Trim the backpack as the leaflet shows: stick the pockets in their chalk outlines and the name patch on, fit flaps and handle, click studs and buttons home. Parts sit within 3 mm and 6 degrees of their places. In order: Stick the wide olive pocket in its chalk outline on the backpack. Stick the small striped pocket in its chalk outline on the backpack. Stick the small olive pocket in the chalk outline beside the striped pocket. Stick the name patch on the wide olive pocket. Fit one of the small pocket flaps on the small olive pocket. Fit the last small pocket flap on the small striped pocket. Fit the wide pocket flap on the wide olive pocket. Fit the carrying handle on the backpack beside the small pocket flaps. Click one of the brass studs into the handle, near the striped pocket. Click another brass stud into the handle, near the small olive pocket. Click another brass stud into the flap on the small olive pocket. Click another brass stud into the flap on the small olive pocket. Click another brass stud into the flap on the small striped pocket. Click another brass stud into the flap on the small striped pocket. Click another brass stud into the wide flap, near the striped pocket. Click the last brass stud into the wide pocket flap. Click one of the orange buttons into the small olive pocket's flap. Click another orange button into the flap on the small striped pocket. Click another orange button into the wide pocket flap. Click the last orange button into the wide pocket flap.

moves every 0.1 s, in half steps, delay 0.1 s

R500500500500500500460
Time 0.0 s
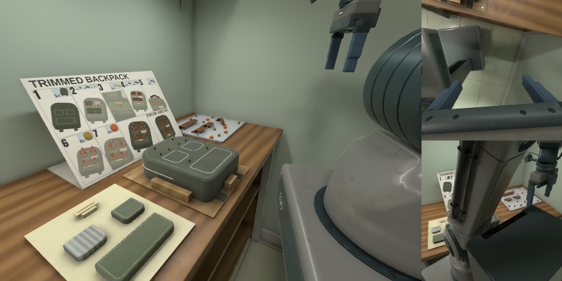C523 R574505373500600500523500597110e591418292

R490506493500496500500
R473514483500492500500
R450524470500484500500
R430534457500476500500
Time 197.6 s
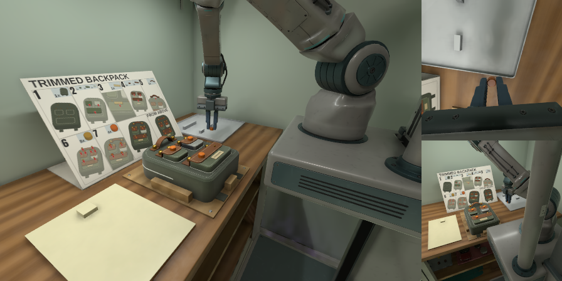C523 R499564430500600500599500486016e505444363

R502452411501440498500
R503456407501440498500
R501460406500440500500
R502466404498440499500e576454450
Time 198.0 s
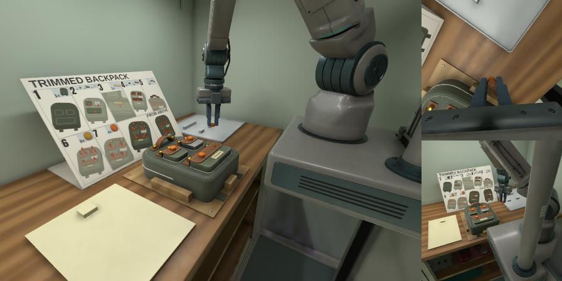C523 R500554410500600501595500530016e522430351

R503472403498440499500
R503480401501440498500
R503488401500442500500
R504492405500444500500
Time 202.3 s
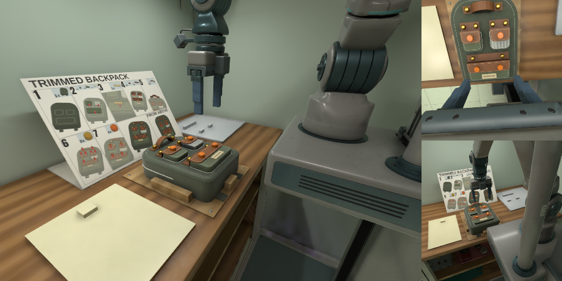C523 R494527368500600500550500587095e560416340

hold
R499496498
hold
hold
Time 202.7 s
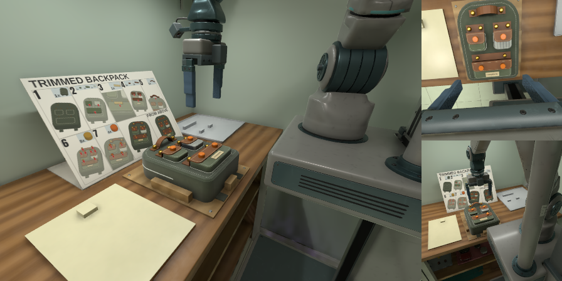C523 R493525366500600500550500587110e561415340

hold
hold
hold
hold
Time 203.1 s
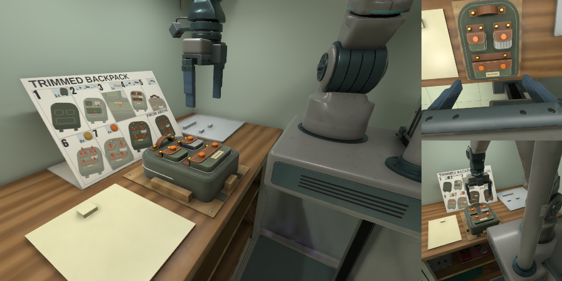C523 R493525366500600500550500587110e561415340

hold
hold
hold
hold
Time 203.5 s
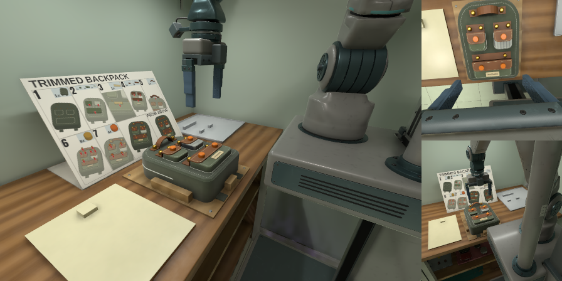C523 R493525366500600500550500587110e561415340

done
